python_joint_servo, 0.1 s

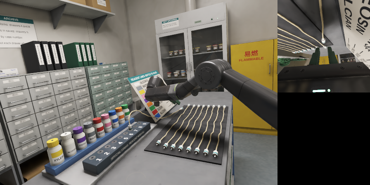R joints 20 68 30 -48 84 -84, 685 -446 69, -25 -70 -67, 94 -34 0, 23. Torso joints 339. Base. Camera 331 519 356, 53 -82 -19, -85 -52 -13
arm.servo_j([0.344, 1.190, 0.532, -0.846, 1.468, -1.458])
arm.gripper.move(0.023)
torso.move(0.339)
base.move(0.000, 0.000, 0.000)

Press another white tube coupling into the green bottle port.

arm.servo_j([0.343, 1.188, 0.536, -0.844, 1.467, -1.458])
